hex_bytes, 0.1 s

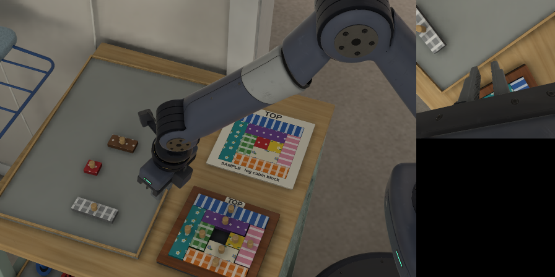R -78 994 709, -17 98 13, 62 0 79, 20. Base. Camera 1060, 1 77 64, 100 -1 0

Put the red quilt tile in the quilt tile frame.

9197EE83C8137DC77BD0B800800800
